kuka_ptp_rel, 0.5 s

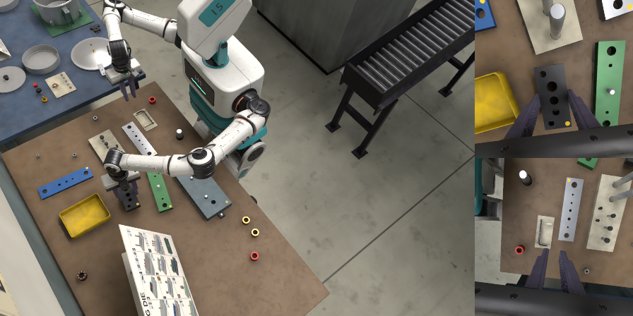R joints 105 52 -83 121 -72 101 -19, 361 -200 181, 0 0 -100, 100 0 0, 23. L joints 98 19 -107 66 -77 80 -53, 571 127 45, 0 0 -100, -99 15 0, 56. Torso joints 356. Base. Camera 693 858 1453, -35 -38 -86, -80 59 7

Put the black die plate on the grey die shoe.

R: PTP_REL {A1 -0.09, A2 0.06, A3 -0.05, A4 0.00, A5 -0.10, A6 -0.07, A7 -0.08}
L: PTP_REL {A1 7.99, A2 12.39, A3 0.10, A4 21.39, A5 1.26, A6 2.12, A7 10.51}
L: GRIP(43.9)
